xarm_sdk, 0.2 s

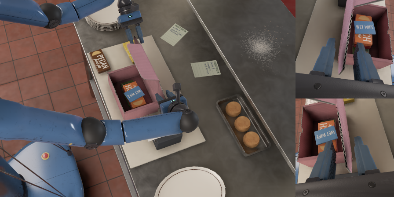R 665 -143 204, 0 82 -57, 100 1 1, 33. L 664 142 204, 2 -82 -57, -100 -1 -2, 33. Base. Camera 324 -723 1327, 22 45 -86, 93 -37 4
right.set_servo_cartesian([665.2, -143.1, 203.7, 178.6, -55.0, 91.7])
right.set_gripper_position(299)
left.set_servo_cartesian([663.5, 142.4, 203.9, -177.9, -55.0, -91.2])
left.set_gripper_position(296)
base.move(0.0, 0.0, 0.0)

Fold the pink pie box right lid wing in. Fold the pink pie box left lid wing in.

right.set_servo_cartesian([665.7, -143.1, 204.1, 178.6, -55.0, 91.6])
right.set_gripper_position(1)
left.set_servo_cartesian([663.8, 142.6, 203.5, -178.0, -55.0, -91.1])
left.set_gripper_position(0)
base.move(0.1, 0.0, 0.0)
